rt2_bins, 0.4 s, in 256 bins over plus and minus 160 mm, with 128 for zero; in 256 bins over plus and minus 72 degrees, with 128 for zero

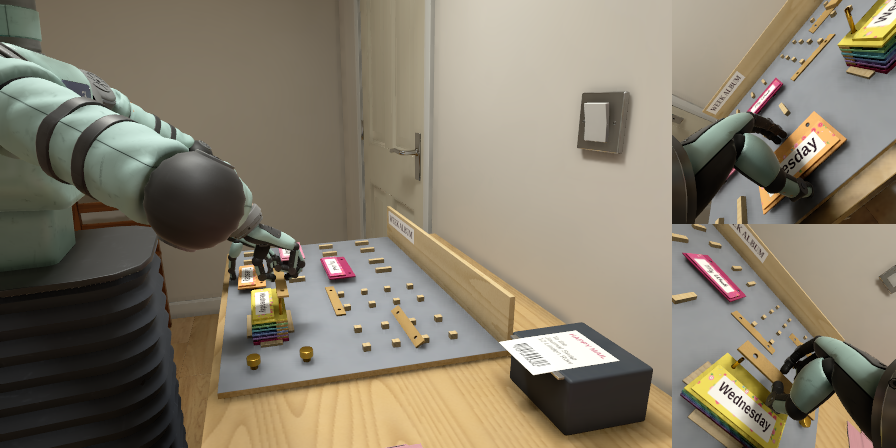R 381 -137 93, 0 1 -100, 99 -11 0, 5, tips 15 25 91, 16 51 92, 4 34 54. L 352 88 31, 0 0 -100, -99 11 0, 67, tips 13 1 104, 18 -79 105, 4 -79 105. Base. Camera 271 -861 392, 27 93 -27, 96 -29 -4

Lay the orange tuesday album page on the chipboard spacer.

0 125 135 124 129 128 128 255 128 128 128 128 128 128 128 128 128 128 129 127 128 128 128 44 128 128 128 128 128 128 128 128 128 128 128 128
